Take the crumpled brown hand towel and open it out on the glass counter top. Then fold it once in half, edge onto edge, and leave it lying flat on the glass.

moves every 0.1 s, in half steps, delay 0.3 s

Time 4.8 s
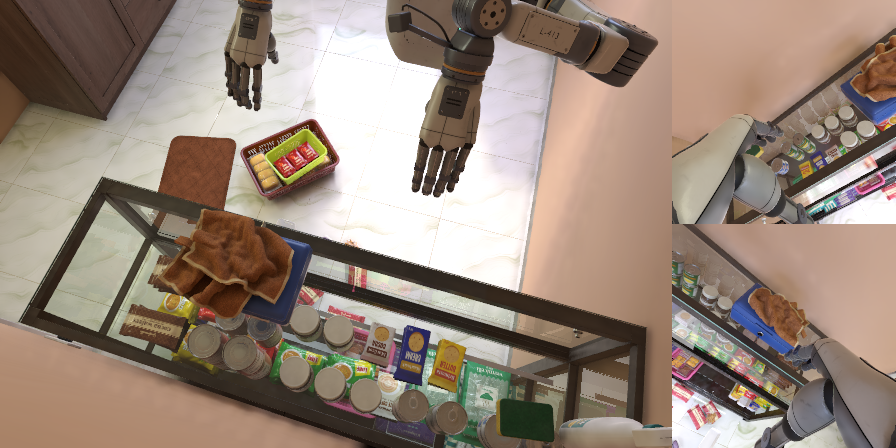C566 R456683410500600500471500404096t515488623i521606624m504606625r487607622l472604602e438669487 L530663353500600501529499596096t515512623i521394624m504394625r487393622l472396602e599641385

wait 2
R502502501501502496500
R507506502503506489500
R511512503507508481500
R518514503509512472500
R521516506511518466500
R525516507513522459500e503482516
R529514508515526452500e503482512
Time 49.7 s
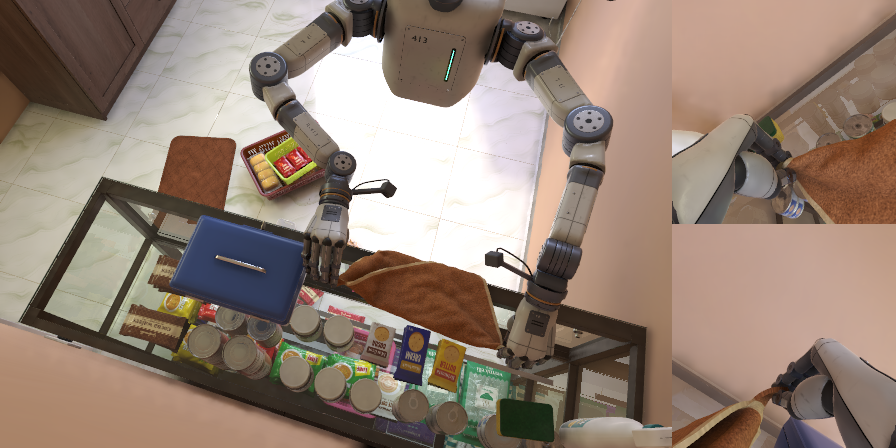C566 R489716319487558419491418443000t515542625i521552626m505545624r487547621l472549609e457700426 L574737287493597478528523593000t515461625i522450626m505452625r488453622l472451609e610691382

hold
Lt506459477i496525487r500499500
L502500499t504473486i498512494m499501497r499491501l497492502
Lt501503499i500487502m499481501r498476502l497476502
Lt500527501i500469501m499469502r499469500l500469500
Lt500533501i499472499m501469500r501478499
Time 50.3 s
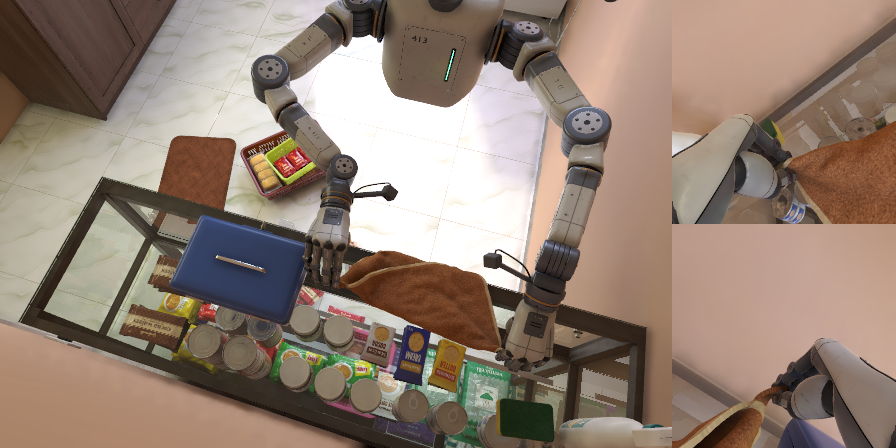C566 R489716318487557419491418443000t515542625i521552626m505545624r487547621l472549609e457701426 L574736287493597477528524593000t515460624i522449626m504451625r487451622l472449610e610691382

Lt500525500i499481498m501483499r502490498l502488498
Lt500509499r501493499l502494499
Lt500501500l501496499
Lr500497500
hold
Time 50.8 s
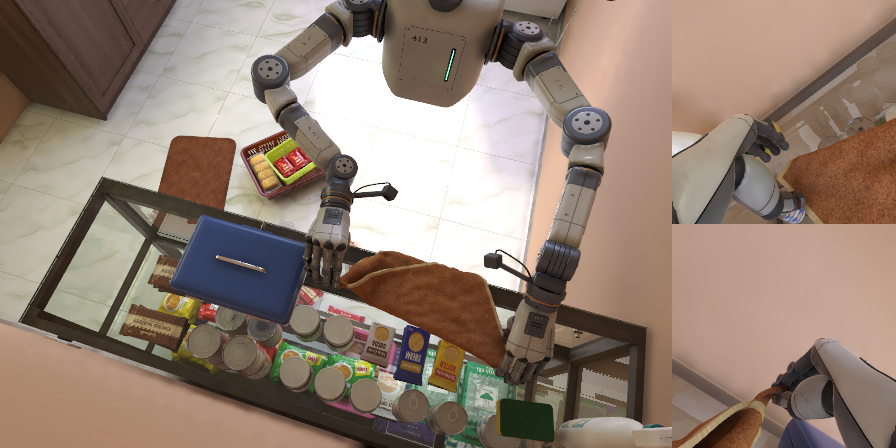C566 R489716318487557419491418443000t515542625i521552626m505545624r487547621l472549609e457701426 L574737287493597477528524593057t515490624i521417626m504417626r488420622l472417610e610691382

hold
L500498500
L501496498
L503490497498500501500
L506484498
L510470499496500501500
L513460502492500502500
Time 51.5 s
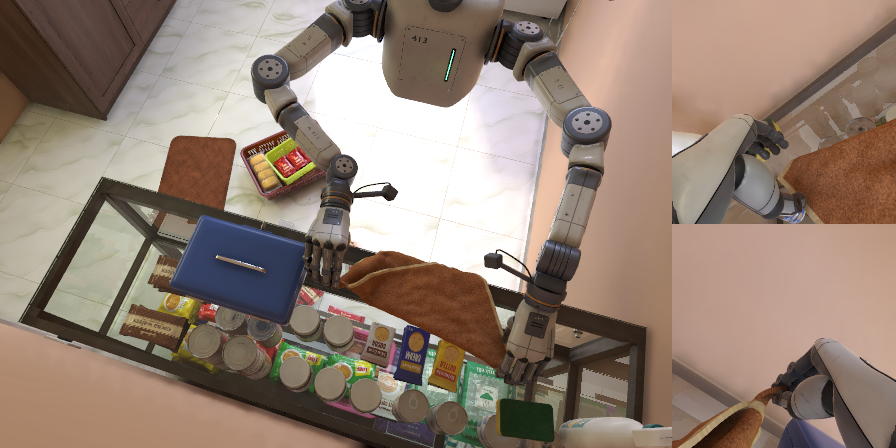C566 R489716318487557419491418443000t515542625i521552626m505545624r487547621l472549609e457701426 L574736286493597477528524593057t515489625i521417626m504417626r488417622l472414609e610691382

L510456514488498503500
L506460527484496503500
L497468547480496504500e561458536
L489480562479496506500
L484486572479494506500
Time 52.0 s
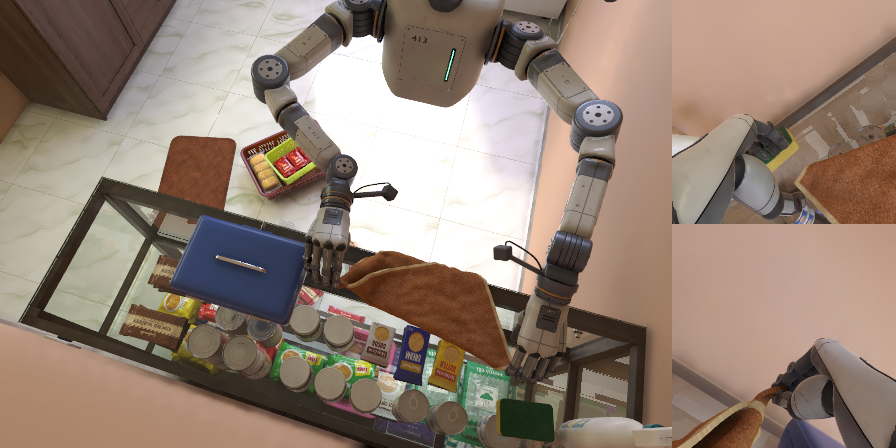C566 R489716318487557419491418443000t515542625i521552626m505545624r487547621l472549609e457701426 L576727288492595470527531591057t515489625i521417626m504417626r488417622l472414609e618685386

L478488580477494507500
L476484582473494508500e554538528
L476490588471492509500
L476502595471490509500
L474520593471490507500
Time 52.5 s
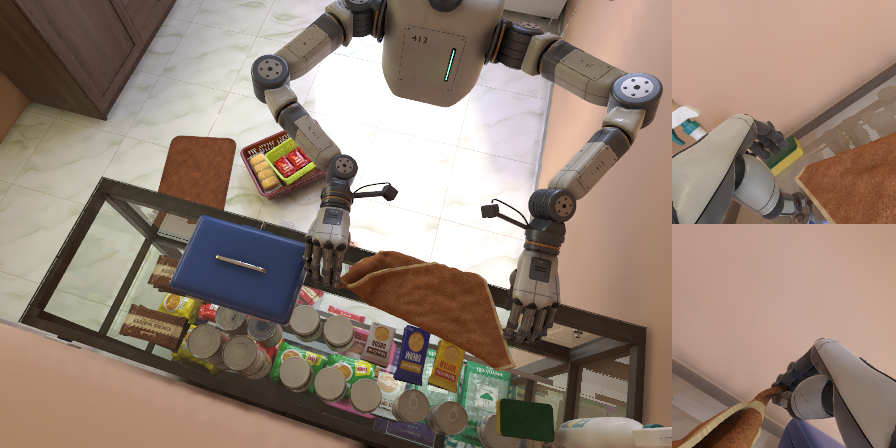C566 R489716318487557419491418443000t515542625i521552626m505545624r487547621l472549609e457701426 L572721306489586450521551583057t515489625i521417626m504417626r488417622l472414609e635685396

L474536587473492506500
L475550585476492505500e484532480
L476558582478492504500e463532467
L479556575478492504500
L479554571480492504500
